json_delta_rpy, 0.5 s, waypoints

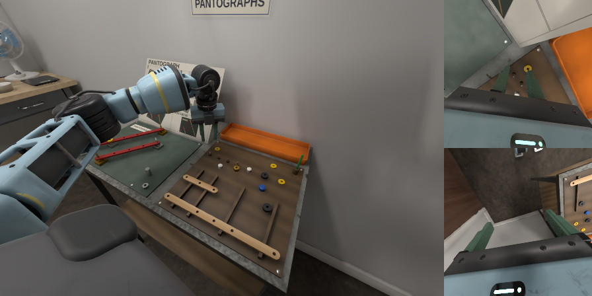R 384 -198 228, 0 0 -100, 0 100 0, 110. L 596 372 61, 0 0 -100, 72 -69 0, 35. Base. Head 34 39. Camera 210 48 414, 64 44 -63, 56 -83 0

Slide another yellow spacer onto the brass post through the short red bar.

{"right": {"position": {"x": 0.0, "y": 0.1, "z": 0.0}}, "left": {"position": {"x": 15.4, "y": -26.4, "z": -22.6}, "rotation": {"roll": 0.0, "pitch": 0.0, "yaw": -1.0}}, "base": {"forward": 0.1, "left": -0.2, "turn_left": 0.0}}
